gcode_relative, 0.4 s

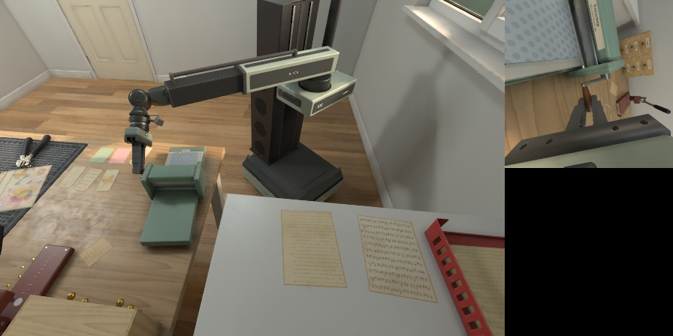R 23 -888 819, 63 -48 -61, 49 -37 79, 14. Camera 701 -901 1417, -54 42 -74, 62 79 -1

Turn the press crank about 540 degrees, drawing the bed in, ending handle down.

G91 G1 X3.6 Y-2.9 Z45.2 A-7.4 B-9.1 C0.7 S12.2
